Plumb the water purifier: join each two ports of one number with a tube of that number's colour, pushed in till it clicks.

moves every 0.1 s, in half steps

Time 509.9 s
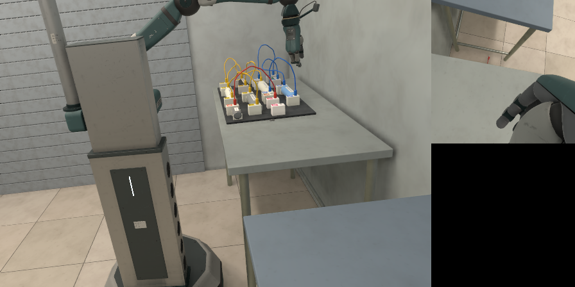C523 R575561570535578552463562431014t515527624i515568625m507544574e475499572

B427501493
R500500500 B430501495
B434501494
B438501494
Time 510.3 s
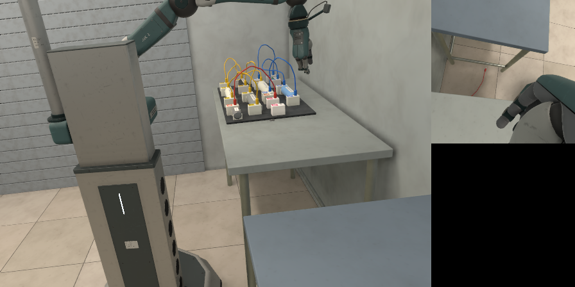C523 R574561538537578551462562432014t515527624i515568625m507544574e474500542

B444501495
B450501496
B457501496
B464501498
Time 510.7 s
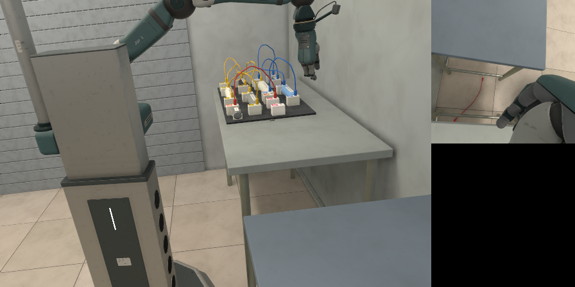C523 R574561516537578550461562433014t515527624i515568625m507544574e473500520

B472501499
B480500500
B489500501
hold
